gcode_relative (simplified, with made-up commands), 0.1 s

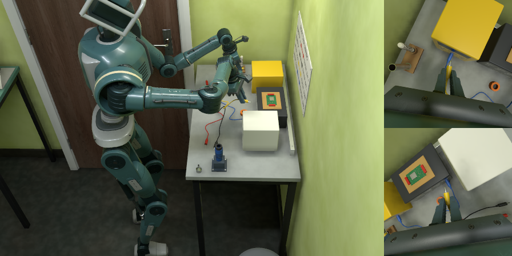R 540 8 151, 35 -6 -93, -49 -87 -12, 11. L 582 278 121, 36 4 -93, 3 -100 -4, 11. Base. Camera 204 -1385 1376, 5 72 -70, 99 -13 -6

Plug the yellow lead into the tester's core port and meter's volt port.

T1 G91 G1 X4.6 Y6.0 Z-12.0 A0.3 B-0.5 C3.8 S0.3
T2 G91 G1 X0.7 Y-6.9 Z-5.2 A0.0 B-0.1 C-3.0 S0.0
